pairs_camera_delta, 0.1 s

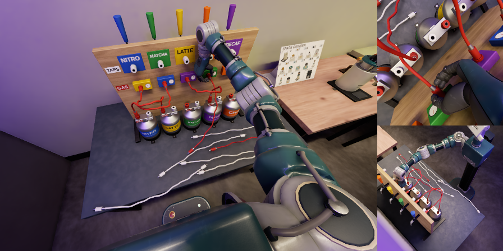R 113 -270 693, 56 12 82, -72 56 40, 18, tips 17 32 123, 25 65 125, 10 64 125, -11 43 56, -22 42 50. Base. Head -16 56. Camera 719, 0 -56 -83

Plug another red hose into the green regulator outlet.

position x=+0 y=+0 z=+0 grip=+23 thumb thumb_x=-1 thumb_y=-15 thumb_z=+1 index index_x=+0 index_y=+13 index_z=+1 middle middle_x=+0 middle_y=+12 middle_z=+1 ring ring_x=+0 ring_y=-1 ring_z=+4 little little_x=+0 little_y=-3 little_z=+4
